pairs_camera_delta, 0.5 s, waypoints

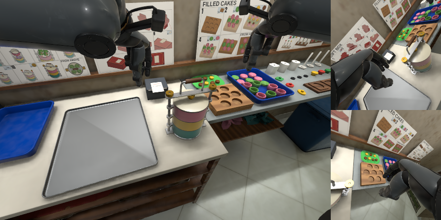R 268 -152 450, 0 73 68, 36 -64 68, 34, tips 16 22 123, 26 72 124, 6 72 124, -13 40 66. L -64 -93 385, -1 72 69, -16 68 -72, 33, tips 17 -21 124, 26 -71 124, 6 -71 125, -13 -40 67. Base. Head -7 43. Camera 511, 0 -73 -69

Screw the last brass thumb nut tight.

done
